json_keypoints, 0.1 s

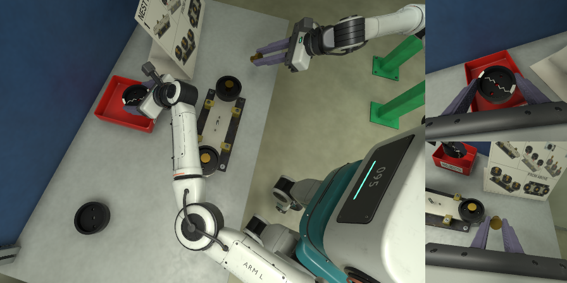R 530 -233 166, 68 13 -72, 39 -90 21, 29. L 767 112 94, 74 14 -66, 18 -98 0, 93. Base. Camera 360 260 725, 17 -28 -94, -77 -63 5
{"right": {"points": [448.0, -247.9, 252.1, 520.5, -210.6, 160.7, 539.4, -254.5, 170.9]}, "left": {"points": [678.8, 95.5, 173.6, 777.4, 56.1, 94.0, 756.7, 167.6, 93.9]}, "base": [0.0, 0.0, 0.000]}

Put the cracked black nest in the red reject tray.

{"right": {"points": [447.3, -247.8, 252.3, 521.7, -214.8, 162.1, 536.8, -249.7, 170.1]}, "left": {"points": [687.6, 98.5, 172.0, 786.3, 67.5, 93.0, 765.4, 166.3, 92.8]}, "base": [-0.1, -0.1, 0.000]}
